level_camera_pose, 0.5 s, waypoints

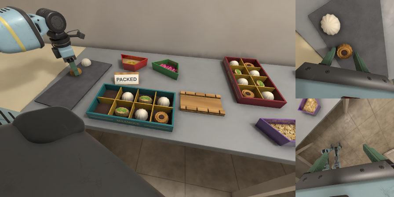R 436 131 -62, 0 100 1, 81 0 -58, 110. L -346 372 528, -1 100 1, 56 2 -83, 56. Base. Camera 405, 0 74 67, 100 0 0
R609533234500600501581500442110 L413593382499600501556502417056 B500500500

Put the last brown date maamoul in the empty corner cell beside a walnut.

L413595382499600501556501417050
